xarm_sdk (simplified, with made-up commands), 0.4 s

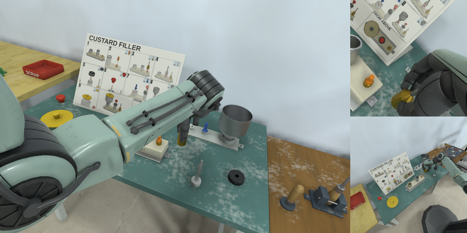R 557 -96 114, 0 -1 -100, 95 31 0, 23, tips 20 35 148, 31 76 150, 8 77 150, -14 52 67. Camera 56 -210 545, 78 23 -58, 36 -93 11
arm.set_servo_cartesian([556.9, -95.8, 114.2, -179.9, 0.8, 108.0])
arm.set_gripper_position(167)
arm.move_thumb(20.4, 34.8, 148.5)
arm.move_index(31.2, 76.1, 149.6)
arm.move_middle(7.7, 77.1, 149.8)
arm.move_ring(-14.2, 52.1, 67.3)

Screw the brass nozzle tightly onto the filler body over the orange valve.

arm.set_servo_cartesian([548.6, -48.8, 138.8, -180.1, 0.3, 125.0])
arm.set_gripper_position(59)
arm.move_thumb(21.3, 51.4, 143.6)
arm.move_index(29.8, 68.6, 147.6)
arm.move_middle(7.6, 68.2, 146.8)
arm.move_ring(-14.3, 52.3, 67.4)
